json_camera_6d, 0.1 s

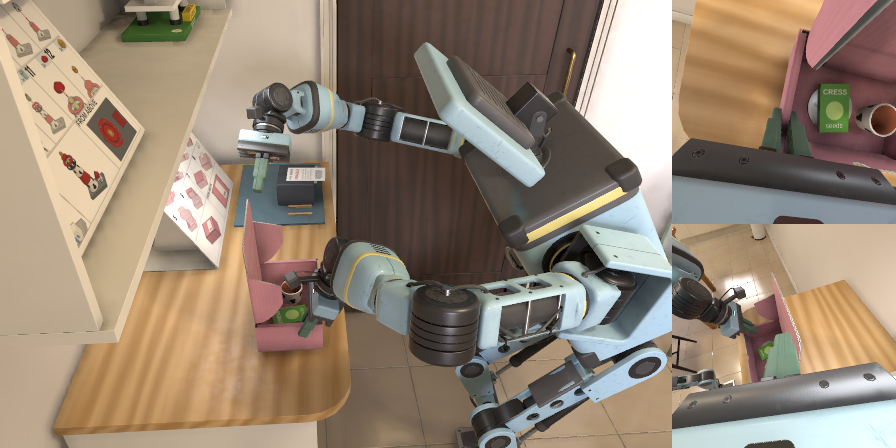R -168 -81 1175, -11 95 -31, -99 -11 3, 0. L -67 221 1156, -42 75 51, -6 -58 81, 9. Base. Camera 915, 0 -81 -58
{"right": {"position": [-0.168, -0.081, 1.175], "rotation": [0.009, -0.307, -0.952, -0.993, -0.111, 0.027], "gripper": 0.000}, "left": {"position": [-0.067, 0.221, 1.156], "rotation": [-0.907, -0.305, -0.290, -0.064, -0.581, 0.811], "gripper": 0.009}, "base": [0.000, 0.000, 0.000]}

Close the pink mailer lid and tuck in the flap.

{"right": {"position": [-0.190, -0.078, 1.169], "rotation": [0.104, -0.311, -0.945, -0.991, -0.118, -0.070], "gripper": 0.000}, "left": {"position": [-0.067, 0.221, 1.157], "rotation": [-0.907, -0.306, -0.289, -0.063, -0.579, 0.813], "gripper": 0.006}, "base": [0.000, 0.000, 0.000]}
